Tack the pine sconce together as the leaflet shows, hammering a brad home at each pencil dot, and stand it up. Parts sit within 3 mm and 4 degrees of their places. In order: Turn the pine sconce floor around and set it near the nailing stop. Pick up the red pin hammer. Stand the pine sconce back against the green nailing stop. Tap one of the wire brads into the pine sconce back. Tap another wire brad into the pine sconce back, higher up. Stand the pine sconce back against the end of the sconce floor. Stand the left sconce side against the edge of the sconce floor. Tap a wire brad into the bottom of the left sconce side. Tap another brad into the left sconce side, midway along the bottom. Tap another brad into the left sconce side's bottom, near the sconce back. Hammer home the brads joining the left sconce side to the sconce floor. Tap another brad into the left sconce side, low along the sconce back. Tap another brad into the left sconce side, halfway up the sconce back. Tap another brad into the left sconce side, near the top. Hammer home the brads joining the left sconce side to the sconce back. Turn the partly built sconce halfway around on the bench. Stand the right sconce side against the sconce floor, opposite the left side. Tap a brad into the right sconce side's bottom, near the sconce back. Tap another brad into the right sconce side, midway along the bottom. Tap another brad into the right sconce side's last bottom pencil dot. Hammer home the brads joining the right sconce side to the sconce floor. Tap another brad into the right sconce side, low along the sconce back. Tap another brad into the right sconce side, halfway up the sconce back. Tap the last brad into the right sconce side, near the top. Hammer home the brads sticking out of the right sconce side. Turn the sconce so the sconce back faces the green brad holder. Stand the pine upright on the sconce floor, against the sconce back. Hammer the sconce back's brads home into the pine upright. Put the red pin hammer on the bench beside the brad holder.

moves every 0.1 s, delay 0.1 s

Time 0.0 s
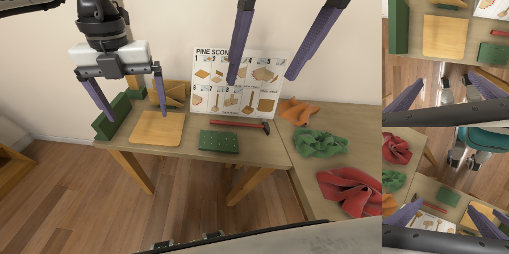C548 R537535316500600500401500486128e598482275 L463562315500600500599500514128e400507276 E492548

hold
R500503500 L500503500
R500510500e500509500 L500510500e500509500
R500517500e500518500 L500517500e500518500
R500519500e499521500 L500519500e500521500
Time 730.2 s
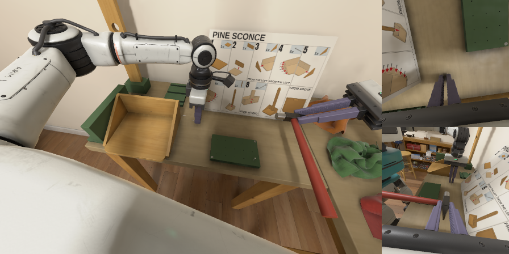C552 R580573317415550515517500599020e622556235 L506603337500600500482500402010e433529323 E520552

L499500500
L493500501
L488500502
L491501502
L497502501
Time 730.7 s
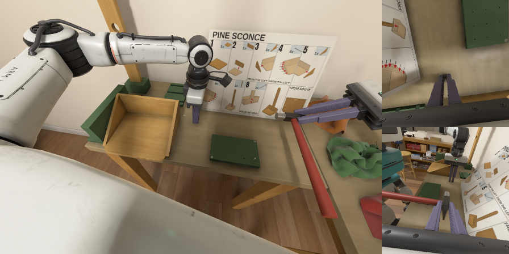C552 R580573317415550515517500599020e622556235 L503603338500600500482500402010e430529323 E520552

hold
hold
L500500500500500500490
hold
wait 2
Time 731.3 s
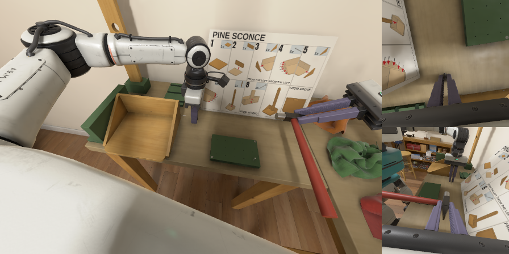C552 R580573317415550515517500599020e622556235 L503603338500600500482500402010e429530323 E520552

hold
hold
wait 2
L492487497
R496500501 L484473494500500501500e485484496
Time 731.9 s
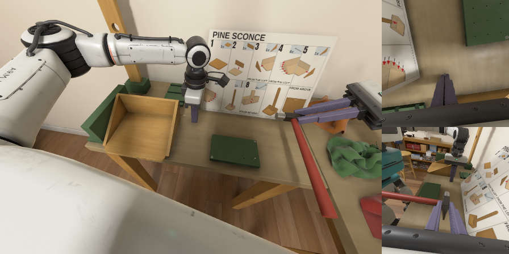C552 R580573317415550515517500599020e622556235 L503603338500600500482500402001e429530323 E520552

R474501508 L477463489501500502500e481479494
R451503516 L475463484501500503500e481481493
R440503519 L484477489
R440502519
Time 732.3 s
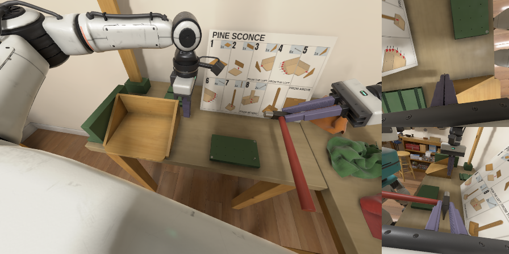C552 R569574320415550515517500599020e620558238 L494589333498600502482501402001e421522320 E520552

R440503519 L500500500
R441503519 L500500500499500501500
R445508517
R451514514
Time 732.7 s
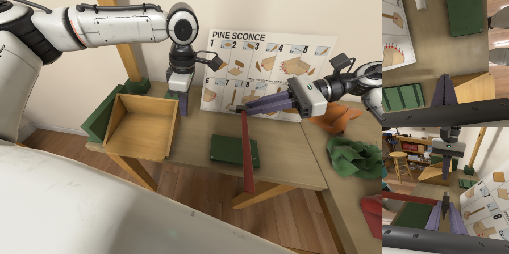C552 R542576329415550514516500599020e613562248 L493587332496600501482500402001e420521320 E520552

R458522510
R466527507
R481519504
hold
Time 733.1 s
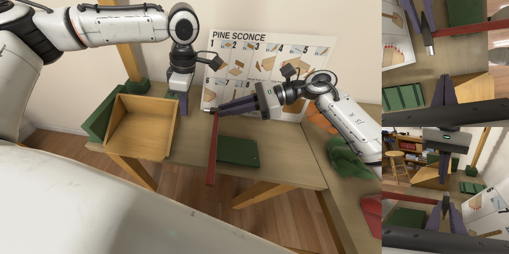C552 R523585333415550514516500599020e605567254 L493587332496600501482500402001e421521320 E520552

R501500500
hold
R499499500 L500501502
R492499502 L499503510
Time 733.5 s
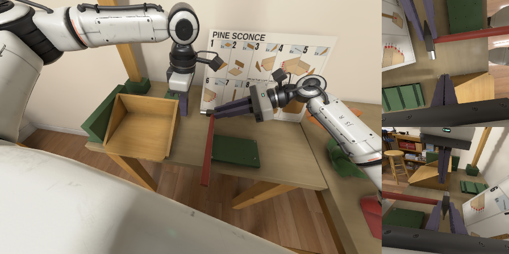C552 R522587334415550514517500599020e604568255 L493587332496600501482500402001e421521320 E520552

R484500503 L498505518
R481500504 L497504516
R482500504 L496503510
R485502503499500501500 L495501505
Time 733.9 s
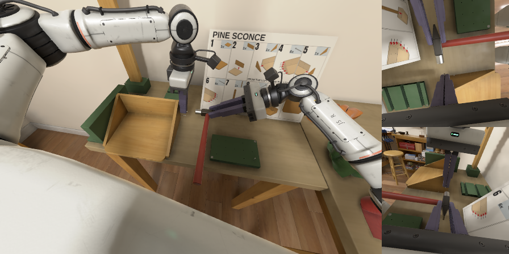C552 R516587335415550514517500599020e601568257 L492589338496600500482500402001e421522320 E520552

R489504502 L495500502
R494503501
hold
hold
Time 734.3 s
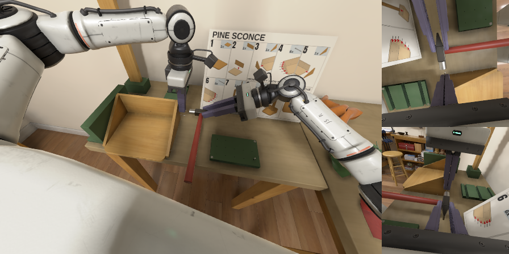C552 R511589336414550514517500599020e598569259 L491589339497600500482500402001e420523320 E520552

R496499500
R492499500
R489498500500500502500
R488498500
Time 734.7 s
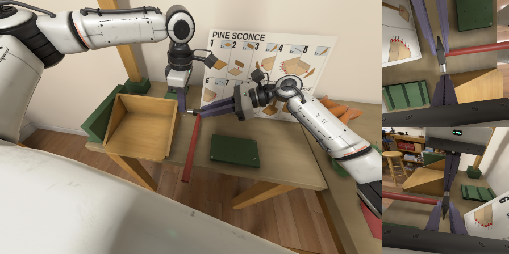C552 R509589336414549514517500599020e597569259 L491589339497600501482500402001e420523320 E520552

R487498500499500502500
R483497501499500503500
R483497500 L498500500
R485497500
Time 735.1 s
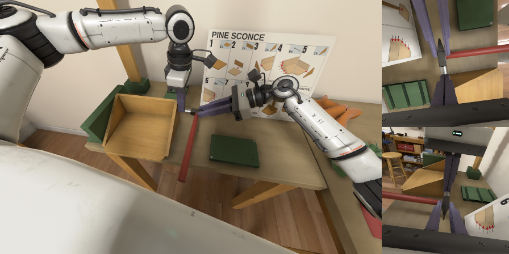C552 R507589337414549515517501599020e596569260 L490589340496600501482500402001e419523320 E520552

R488497499500499502500 L498500499
R492498499
R493498499
R493498499 L498500500
R493498499500500501500
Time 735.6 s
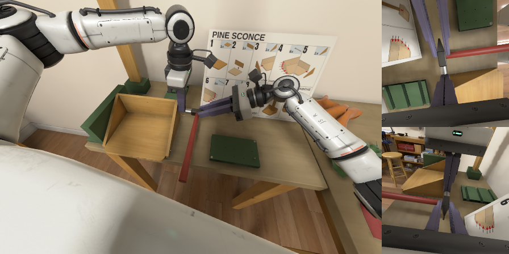C552 R507589337414549514517500599020e596569260 L490589339497600501482500402001e419523320 E520552

hold
hold
L499500500500500500500
hold
hold
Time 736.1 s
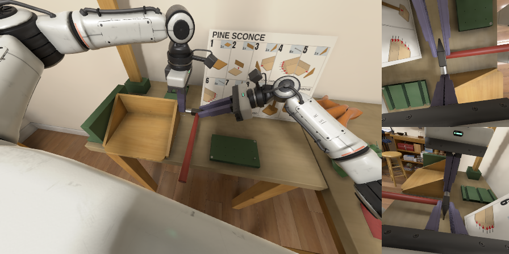C552 R507588337414549515517500599020e597569260 L490589339497600501482500402001e419523320 E520552

hold
L499500500500500500533
hold
hold
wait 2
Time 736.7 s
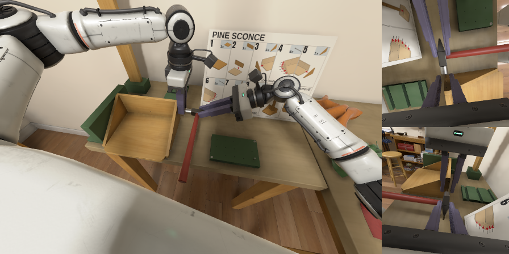C552 R507588336414549515517500599020e597569260 L490589340497600501482500402033e419523320 E520552

hold
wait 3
R494499499 L500500500
L504501499
L509502498
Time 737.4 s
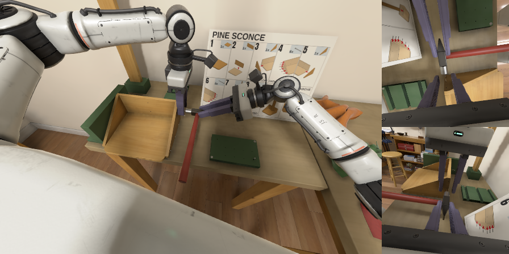C552 R507588336414549515517500599020e597569260 L491589339497600501482500402034e420523320 E520552

L513502498
L514502498
L512502498
L509503498
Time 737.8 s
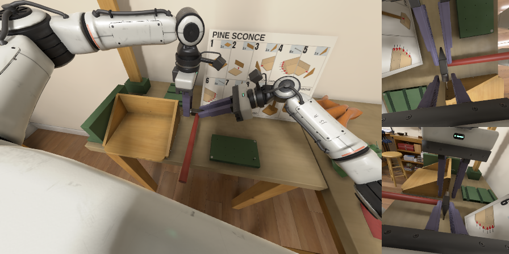C552 R507588336414549515517500599020e597569260 L496590338497600501482500402034e424523321 E520552

L505502499
hold
hold
L499500500500500500466
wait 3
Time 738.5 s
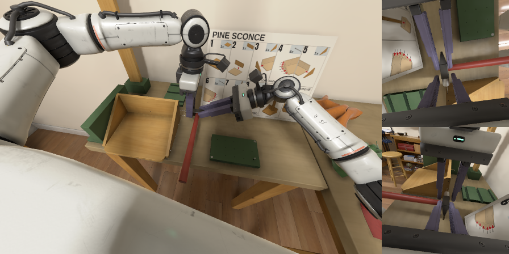C552 R507588336414549515517500599020e597569260 L498591338497600501482500402034e427523322 E520552

hold
R495499500499499501500
hold
hold
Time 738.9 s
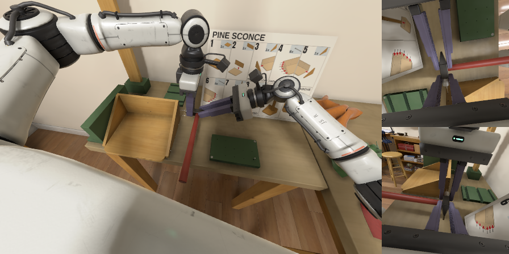C552 R507588336414549515517500599020e597569260 L498591338497600501482500402021e427523322 E520552

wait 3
L499500500
hold
hold
R493498499 L498500501
R492498499
R490498499500500502500 L497500501
R488498499
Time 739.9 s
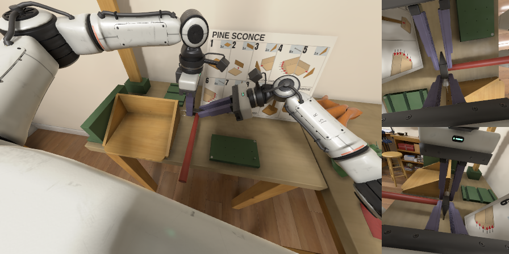C552 R507588337414549515517500599020e596569260 L498591338497600501481500402021e426524322 E520552

hold
hold
R486498500500499503500
R484498500
R480498500 L497501501
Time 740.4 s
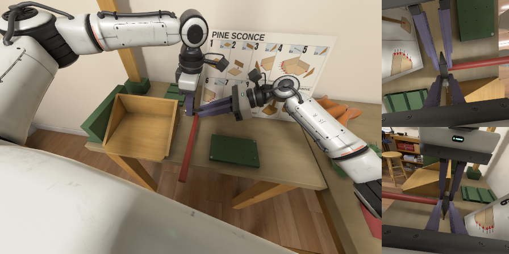C552 R507588337414549515517500599020e596569260 L498591338497600501481500402021e426524322 E520552

R477497500500500504500 L496501501
R478497499
hold
R477497499 L497500500
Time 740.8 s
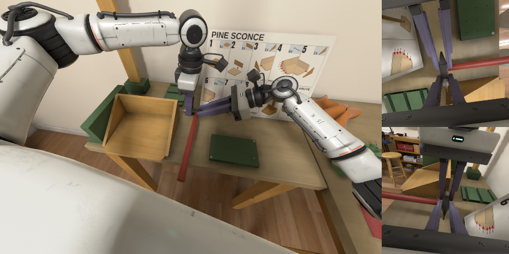C552 R506589337414548515517500598020e595569260 L497591339496600501481500402021e425524322 E520552

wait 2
R476497499500499504500
R475497500
R474497500 L497500501
R472496500500499505500
hold
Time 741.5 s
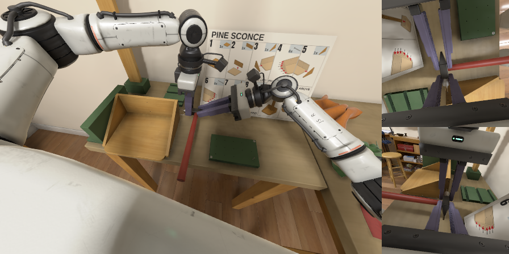C552 R506588337414548515517500598020e595569260 L497591339496600501481500402021e425524322 E520552

hold
hold
hold
hold
hold
hold
L497500500
hold
hold
hold
hold
R472496499
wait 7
L497500500
hold
hold
hold
hold
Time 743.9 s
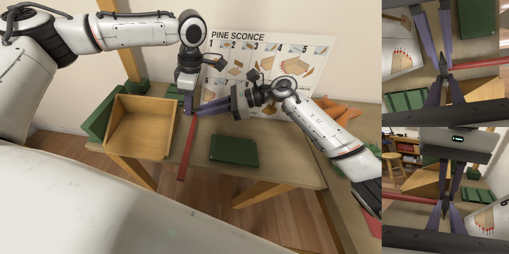C552 R506588337414548515517500598020e595569261 L497591339496600501481500402021e425524322 E520552

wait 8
R472496499
hold
hold
hold
R479497498500499503500
R487498498500499502500
R493498498500499501500
R500499498499499501500 L497501500500500500515
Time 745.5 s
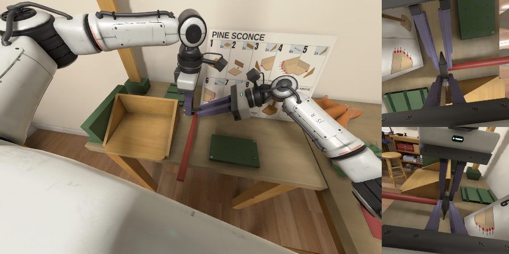C552 R506588337414549515517500598020e596569260 L497591339497600501481500402021e425524322 E520552

R504500498499499501500
R506500498499499500500 L497501501
R508500499 L497500501
L497500502
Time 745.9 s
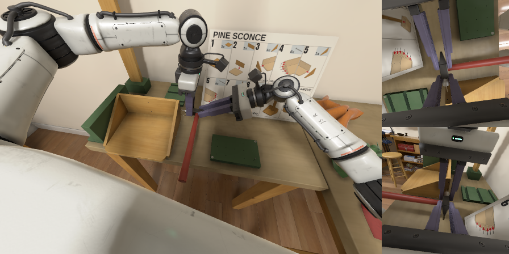C552 R507588337414549515517500599020e597569260 L498591338498600501481501402020e426524322 E520552

hold
R499499500 L499500500
hold
hold
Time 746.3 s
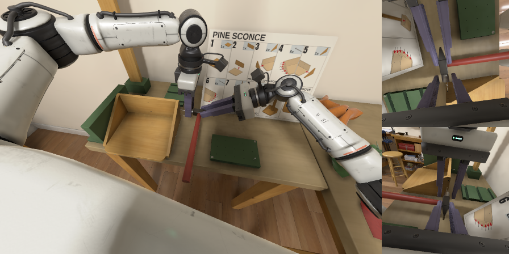C552 R509588337414549514516500599020e597569260 L497591339497600501481500402036e426524322 E520552

hold
hold
hold
L501500500
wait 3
R519497496 L504485499500500499500
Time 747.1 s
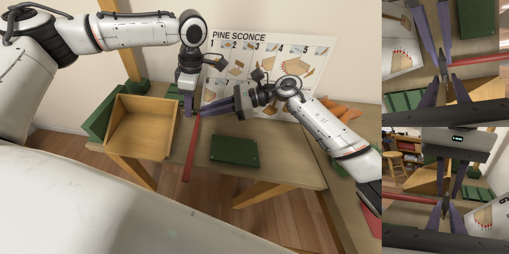C552 R509588337414549514516500599020e597569260 L497591339497600501481500402036e426524322 E520552

R537492491499499500500 L509470497499500498500
R537482482 L516468491499500496500e505484498
R529473475 L521476483499500494496
R539476476 L529486471499500492500
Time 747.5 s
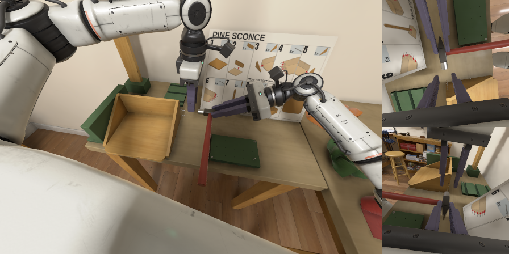C552 R520585332414550513516500599020e604567255 L501581337500600500481500402036e427519321 E520552

R554484481 L538494462498500491492
R562490485 L543497457497500490500
R564493487 L544497455497500489497e518501502
R564494488 L543497455498500489500e519499501
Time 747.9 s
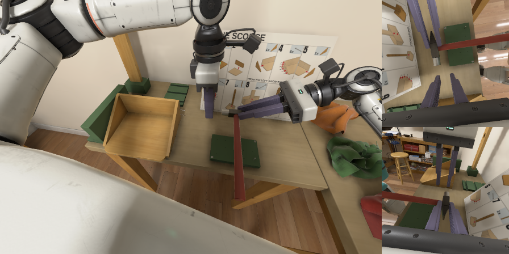C552 R542577324414550513515500599020e615563244 L517577321513599498481500402028e433519322 E520552

R565494488 L543497456498500489496e521500501
R565494488 L542498458497500489500e524501500
R560494489 L539501462497500490500
R537497493 L532512472498500492500
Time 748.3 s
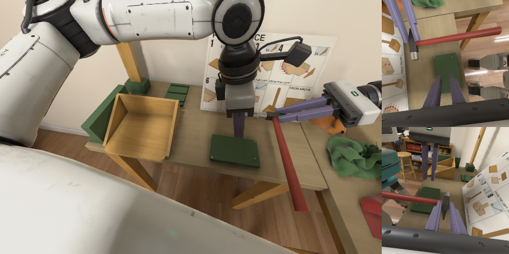C552 R571574318414550513515500599020e621558237 L536576302529596495482500402021e443518322 E520552

L526524482499500495500
R501500500 L520533491
L515534496
L508521498500500499500
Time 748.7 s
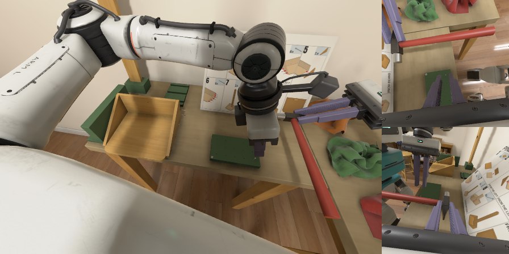C552 R580573317414550513515500599020e622556236 L548585293536593493482500402021e453524322 E520552

L502506500
hold
L500500500
L500501500
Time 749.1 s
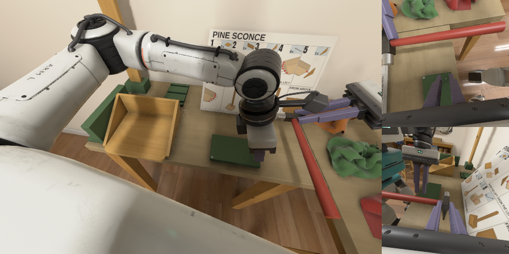C552 R580573317414550513516500599020e622556236 L550590292537593493482500402021e455527322 E520552

L500508500
L499514500e501504500
L500513500
L500509500
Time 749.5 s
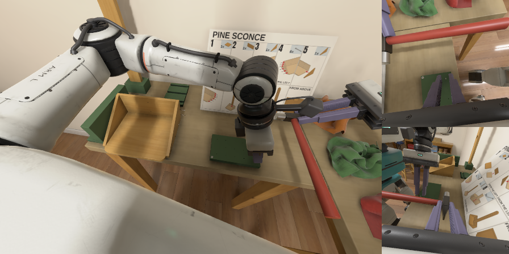C552 R580573317414550513516500599020e622556236 L550594292537593493482500402021e455528322 E520552

hold
L500501500
hold
L500500500500500500479
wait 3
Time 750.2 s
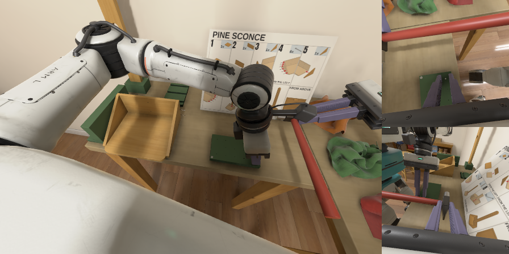C552 R580574317414550513515500599020e622556236 L550596292537593493482500402021e455529322 E520552

hold
hold
hold
hold
L499489500
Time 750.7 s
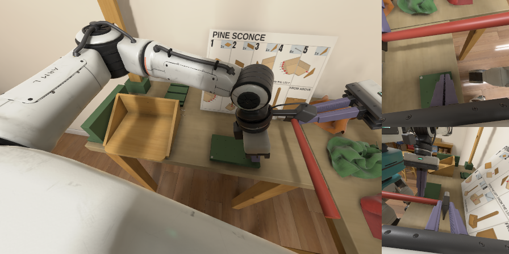C552 R580574317414550513515500599020e622556236 L550596292537593493482500402002e455529322 E520552

L497480503500500501500
L486484516501500504500
L474493530501500507500
L468497537501500509500
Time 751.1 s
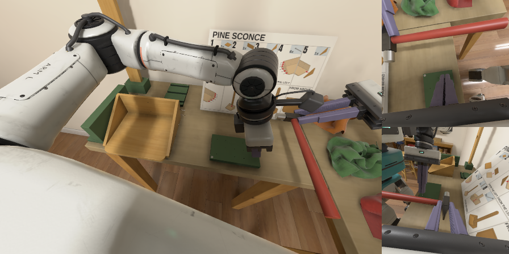C552 R580573317414550513516500599020e622556236 L548591295534594494482500402002e453526323 E520552

L466497539502500510500e480492501
L465497540503500510500e483490500
L464498540503500510500e484493500
L464498540502500511500e488493499
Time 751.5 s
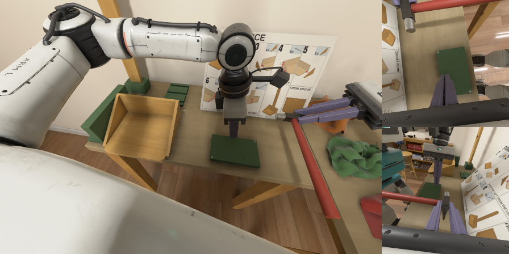C552 R580574317414550513515500599020e622556236 L533589312521598496481500402002e444524323 E520552

L465498540502500511500
L466498538502500510500
L467500534502500509500
L471508525502499506500
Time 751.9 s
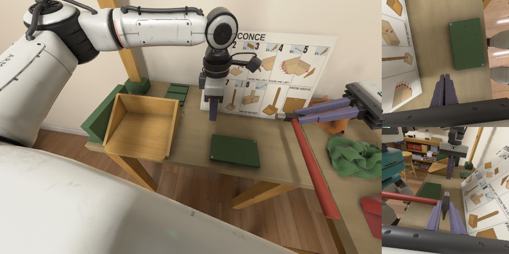C552 R580573317414550513516500599020e622556236 L517588330506600498481499402002e438521323 E520552

L476516515
L480520507501500501500e485507500
L485521503e489507500
L495518501e495506500
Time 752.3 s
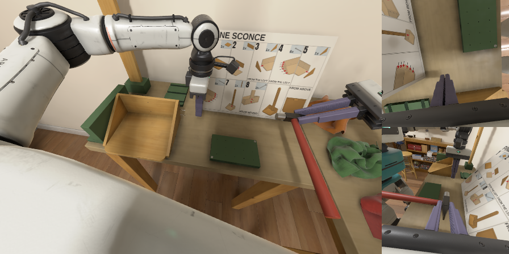C552 R580574317414550513515500599020e622556236 L506594338500600500482500402002e432524323 E520552

L503514500
L505513499
L504516498
L503510499
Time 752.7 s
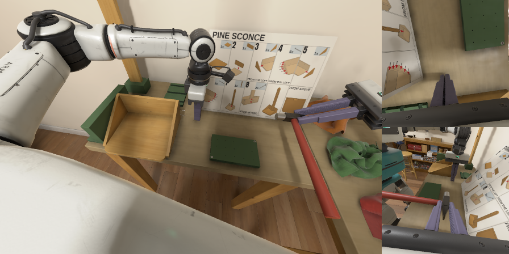C552 R580574317414550513516500599020e622556236 L506600338500600501482501402002e432526323 E520552

hold
hold
L500500500500500500510
L500500500500500500506
L500500500500500500508
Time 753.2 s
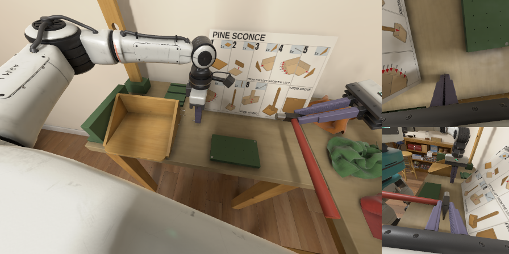C552 R580574317414550513516500599020e622556236 L506603337500600500482500402002e433528323 E520552

hold
L500501500
hold
L500500500
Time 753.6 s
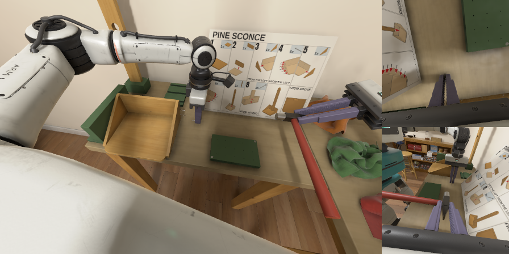C552 R580574317414550513516500599020e622556236 L506603337500600500482500402010e433528323 E520552

hold
L496499501
L489500502
L488501502
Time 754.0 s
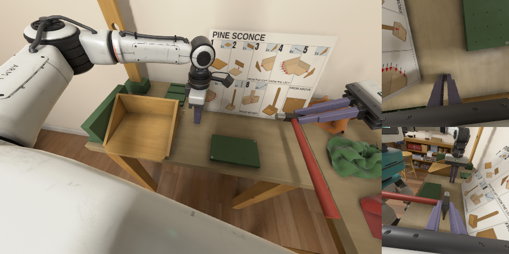C552 R580574317414550513516500599020e622556236 L505603338500600500482500402010e432528323 E520552

hold
L499501500
L499501500500500500490
hold
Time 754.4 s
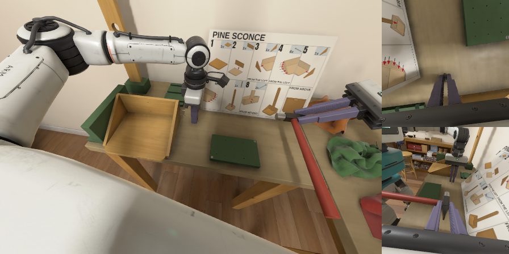C552 R580574317414550513516500599020e622556236 L503603338500600500482500402010e429528323 E520552

hold
hold
hold
hold
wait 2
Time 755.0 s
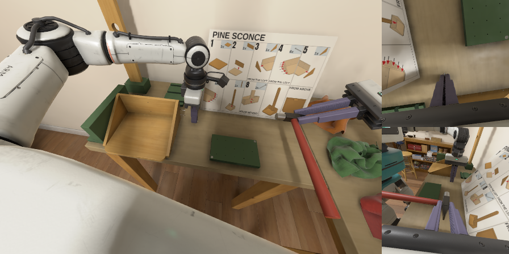C552 R580574317414550513515500599020e622556236 L503603338500600500482500402001e429528323 E520552

hold
hold
L495490500
R495499501 L490478499500500501500
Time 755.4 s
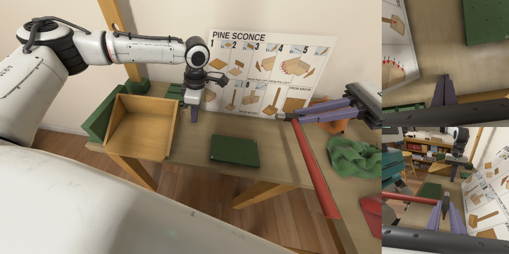C552 R580574317414550513516500599020e622556236 L502603338500600500482500402001e429528323 E520552

R474497508 L487467495
R451495516 L485462490500500502500e488480495
R440494519 L483460488e489479494
R440493519 L484463489500500502500e488480493
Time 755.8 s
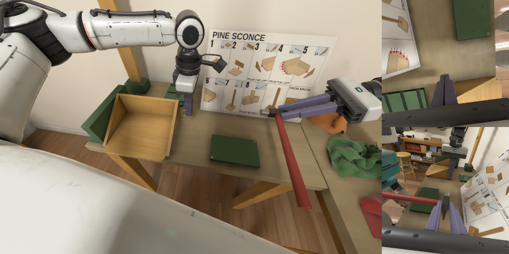C552 R565573321415550513516500599020e620558239 L496588335498600501482500402001e424522321 E520552

R440493520 L490478493e494489496
R441494520 L497493498
R445501517 L500500500
R451508514
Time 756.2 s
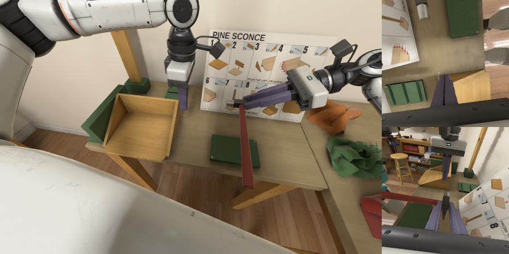C552 R539570330414550513516501599020e613559250 L493580333497600501482500402001e420517319 E520552

R458519511
R466526508
R481519503
R494506500
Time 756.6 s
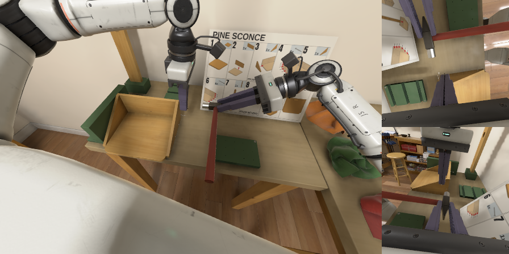C552 R522579334414550513515500599020e605564256 L493580333497600501482500402001e421517319 E520552

hold
hold
R492499502 L499502510
R483498504500501500500 L499504519
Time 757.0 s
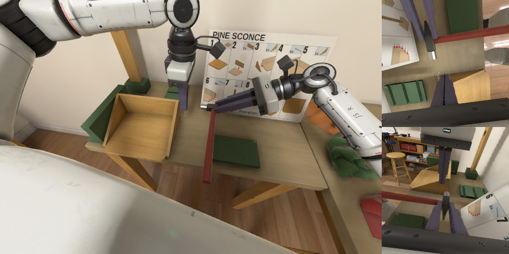C552 R521580334414550513516500599020e604565256 L493580333497600501482500402001e421517319 E520552

R479498505 L497504517
R481499504499501501500 L496502510
R487503502499501504500 L495501505
R493506502500501506500 L495501502
